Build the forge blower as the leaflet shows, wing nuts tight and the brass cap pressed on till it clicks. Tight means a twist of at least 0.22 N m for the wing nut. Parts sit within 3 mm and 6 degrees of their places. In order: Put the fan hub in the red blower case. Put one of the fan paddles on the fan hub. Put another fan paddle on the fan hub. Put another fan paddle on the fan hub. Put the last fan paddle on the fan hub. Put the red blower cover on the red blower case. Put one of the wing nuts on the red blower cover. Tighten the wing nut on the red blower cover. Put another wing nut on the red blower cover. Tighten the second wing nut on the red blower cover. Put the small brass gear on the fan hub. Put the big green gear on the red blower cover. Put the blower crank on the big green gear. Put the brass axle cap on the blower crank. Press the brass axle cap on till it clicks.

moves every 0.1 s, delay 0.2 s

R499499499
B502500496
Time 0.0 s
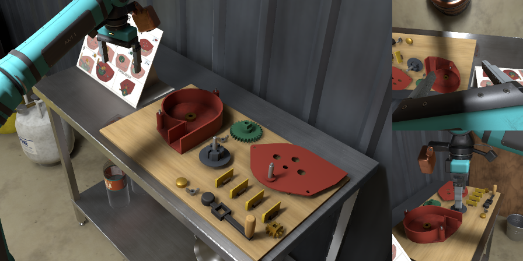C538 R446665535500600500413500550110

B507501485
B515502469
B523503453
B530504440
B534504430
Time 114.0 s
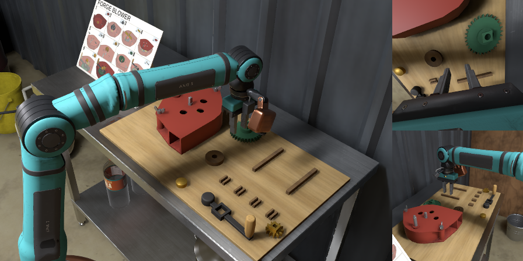C538 R535711511500600501577500564034

R514508436500497500500
R514508437500497500500
R514508436500497499503
R514508436
R514508436499497499500
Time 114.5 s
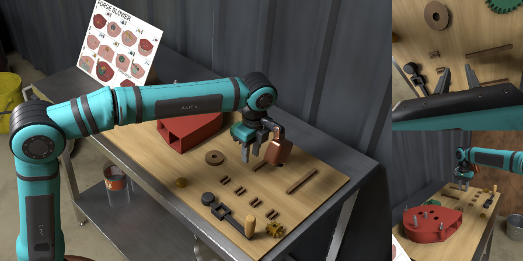C538 R542716483500600501574500567034

R514508436499497500500
R514508437499497500500
R514508438499498500500
R514508440499498499500
R511507448499498499500
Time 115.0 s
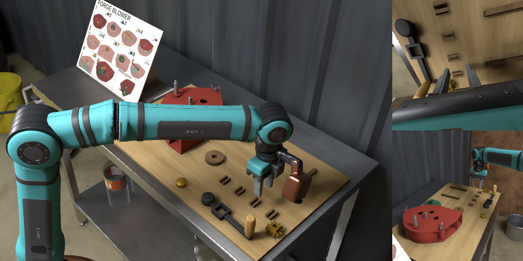C538 R549720455500600501571499570037

R508507460499498500500
R504508477
R502508490
R500506498
R499503500
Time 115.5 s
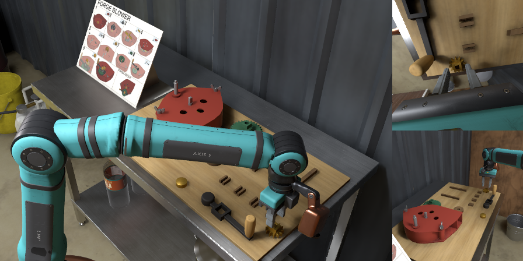C538 R553724436500600500569500572037

hold
hold
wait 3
R498499502
hold
R497498502
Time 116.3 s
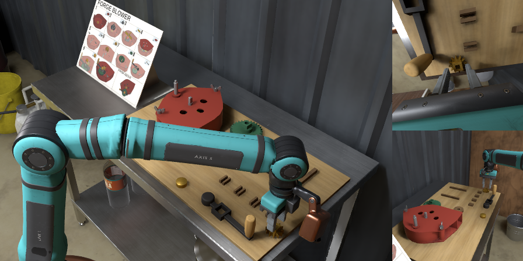C538 R553725436500600500569500572037

R498498501
hold
hold
R499504500
R498509500
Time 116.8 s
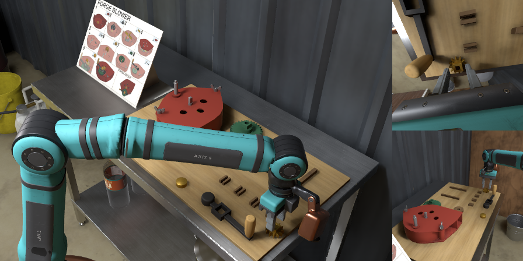C538 R553725436500600500569500572037

R498512500
R499510500
hold
R499502501
hold
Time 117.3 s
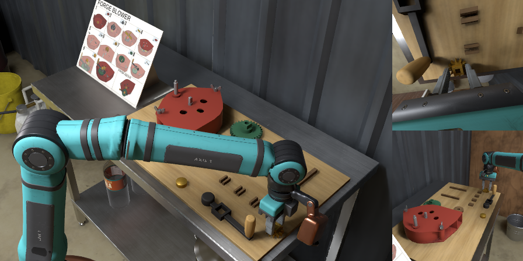C538 R553730436500600500569500572037

R498499501500500499463
hold
hold
hold
hold
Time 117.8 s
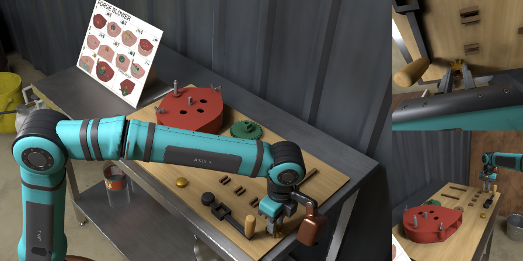C538 R553730436500600500569500572023

hold
R499490500
R498481502500500500500
R493471513
R486468528
R478473545
R473480556500501500500
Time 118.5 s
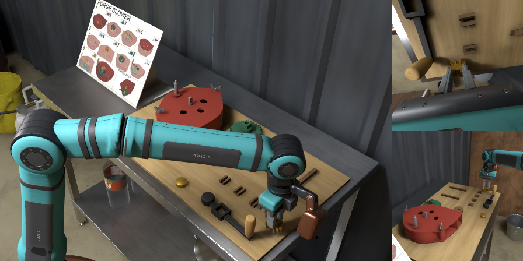C538 R551723440500600500569500572023

R470486561
R470488563
R470488563
R470488563501501500500
R470488563
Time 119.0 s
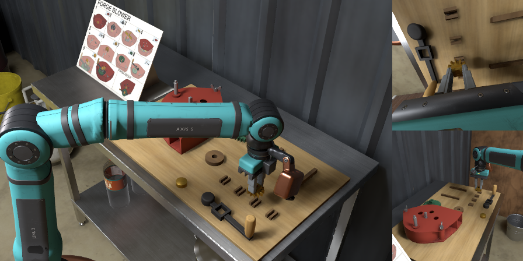C538 R539716466500600499570500571023

R469487563
R469488563
R470488563501501500500
R470488563
R470488563
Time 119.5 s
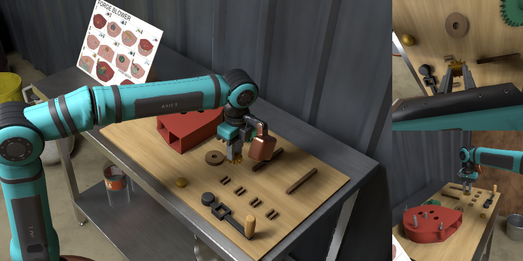C538 R526712493501600500571500571023

R470488563500501501500
R470488563
R470488563
R470488563501501500500
R470488563
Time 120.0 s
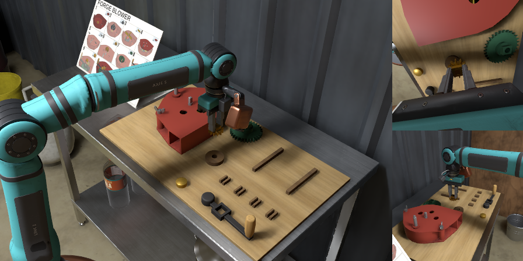C538 R514707521500600499572500569023

R471488563
R471488563
R472488560501501500500
R475491552
R480495541
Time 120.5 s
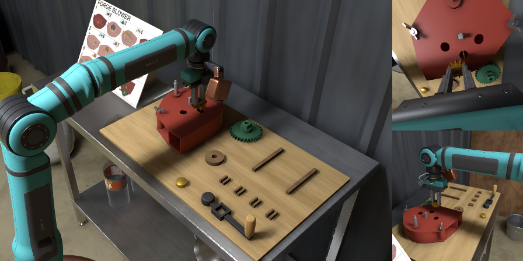C538 R501702548501600500573500569023

R488500524
R495505511
R500506501
R500503499
hold
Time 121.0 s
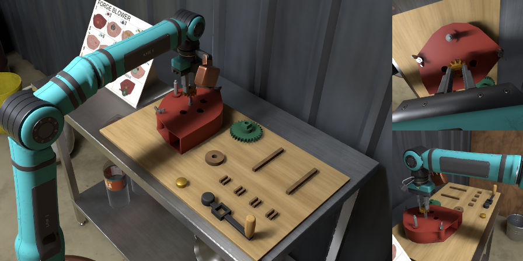C538 R496703559500600500573500568023

R499499499
hold
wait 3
R501498497
hold
hold
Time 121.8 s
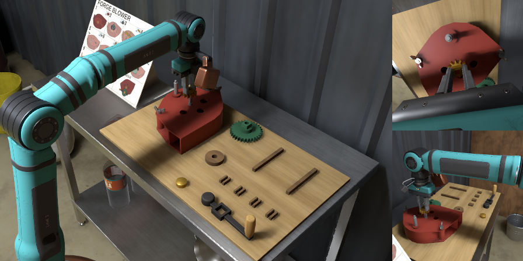C538 R496703559500600500573500568023

hold
hold
R500501499
R500503499
R500504499
R500503499
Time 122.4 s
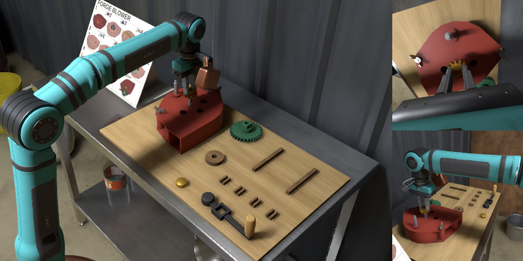C538 R496704559500600500573500568023

R499503499
R499504499
hold
hold
hold
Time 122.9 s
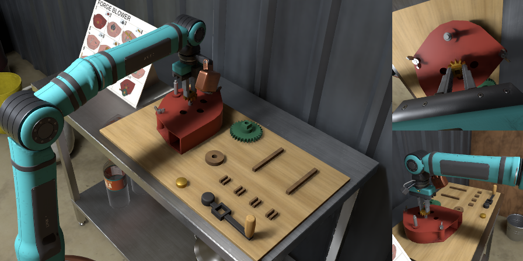C538 R496706559500600500573500568023

hold
R500504499
R500509499
R500512499
R499509499
R499504499
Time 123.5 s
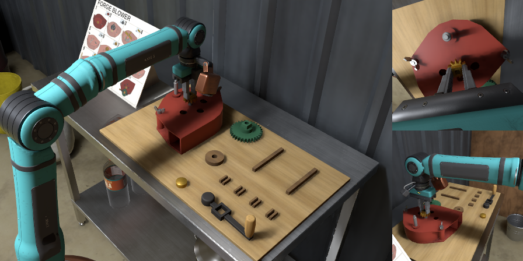C538 R496709559500600500573500568023

hold
hold
R500500499500500500513
hold
hold
hold
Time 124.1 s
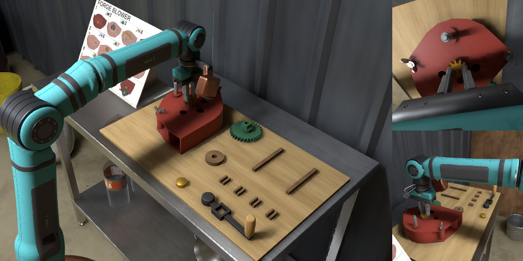C538 R496711559501600500573499568035

hold
hold
R499490499
R501481498
R512479494
R525486489
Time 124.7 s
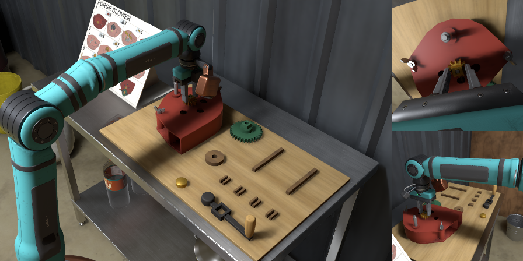C538 R496708559500600500573500568036

R540500483
R547508481500501500503
R551514479
R552515479
R552515478
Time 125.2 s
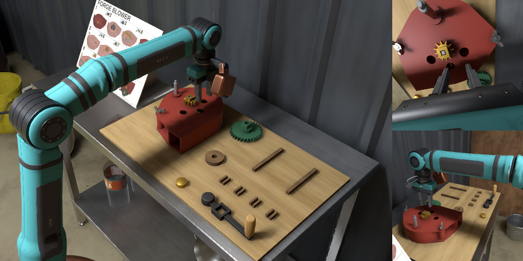C538 R513708553500600500574500568039

R552515478
R551515479
R549514481
R541513484
R531511487500501500500
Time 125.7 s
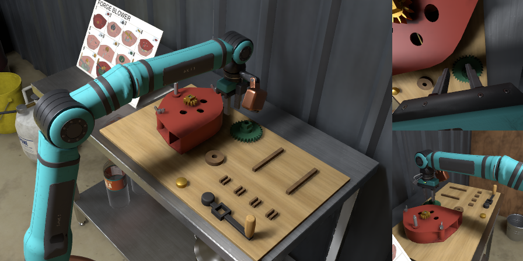C538 R536715544500600500574500567039

R517510492
R507509496
R501506499
R499503500
R499501500
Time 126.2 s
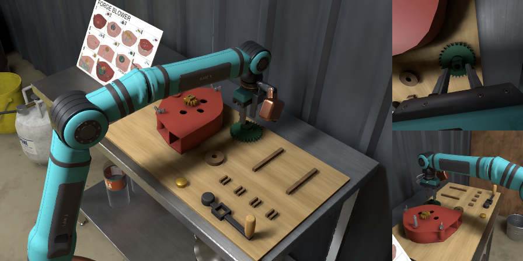C538 R544720541500600500574500567039

hold
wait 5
R498499500
hold
hold
hold
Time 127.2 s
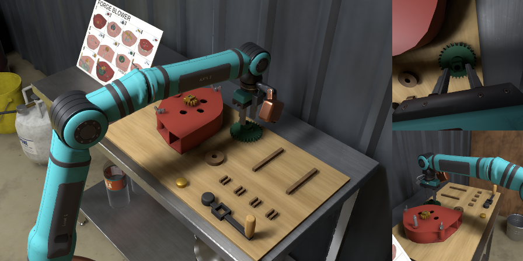C538 R544721541500600500574500567039

R500505499
R500512499
R500516499
R499513500
R499507500
R499502500
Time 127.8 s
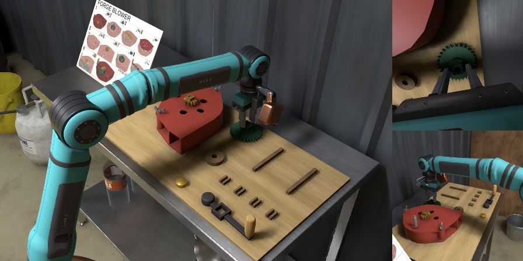C538 R544725541500600500574500567039

hold
R499499499500500499462
hold
hold
hold
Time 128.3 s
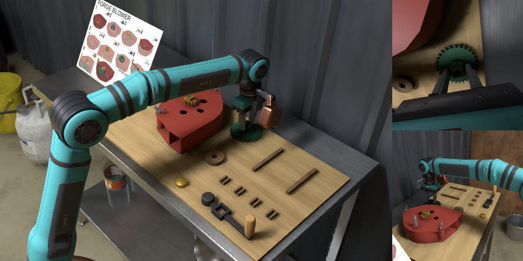C538 R544726541500600500574500567025

R499499499500500500500
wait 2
R499490499
R498480500
R495463501
R490450504
R479443509
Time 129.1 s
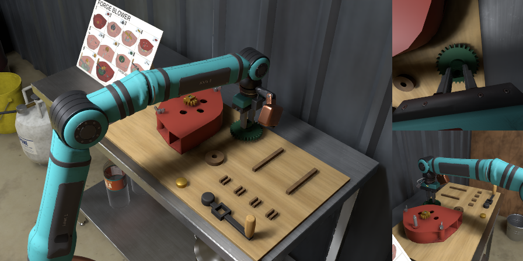C538 R544722541500600500574500567025

R469446516
R458456522
R451467526
R448474527500499500500
R446476527
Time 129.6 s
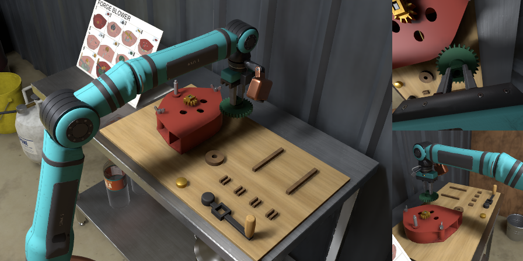C538 R530703548500600500574500567025

R447476527
R446476527
R446476527
R446478527
R447481527501499500500
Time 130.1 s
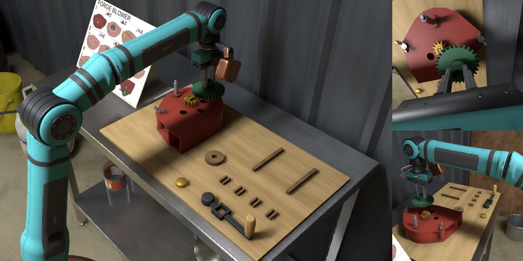C538 R507694560500600499574500567025

R448485526
R455490523
R465494517
R480499510
R491502504
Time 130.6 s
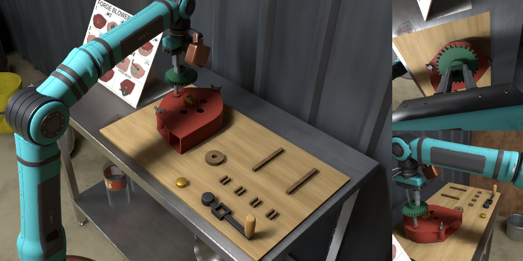C538 R486689571501600500573500568025

R498503500
hold
R500498498
hold
hold
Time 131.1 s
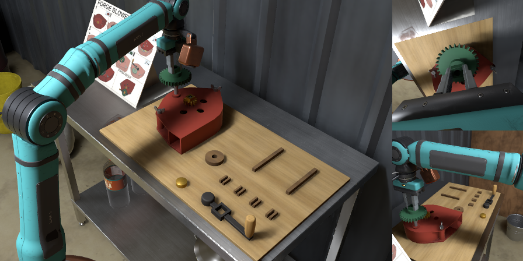C538 R484691573500600500573500568025

hold
hold
R500496498
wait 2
R500498498
R499501497
R499504497
R499504498
R500504499
R500503499
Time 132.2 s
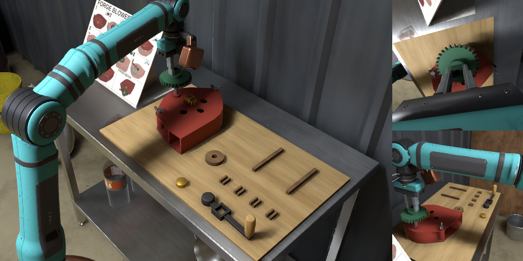C538 R484693572500600500573500568025

R500502498
R499501498
hold
hold
R500496499
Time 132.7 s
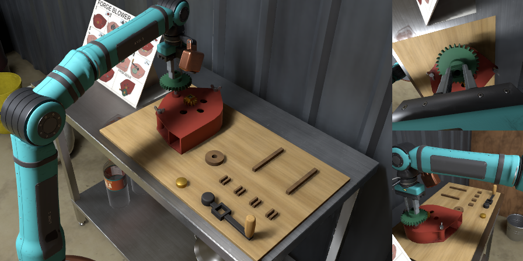C538 R484696572500600500573500568025

hold
hold
R500503499
R500509499
R500515499
R500514499
